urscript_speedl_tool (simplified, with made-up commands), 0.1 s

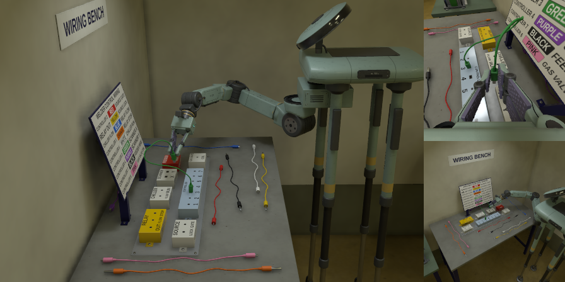R -164 719 1703, -26 59 -76, -95 -1 32, 14. Base. Camera 877, -1 37 93, 100 3 0

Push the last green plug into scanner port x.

speedl(in_tool([-0.072, 0.086, -0.032, 0.39, 0.34, -0.24]), a=5)
rq_move(254)
set_base([0.000, 0.000, 0.00])
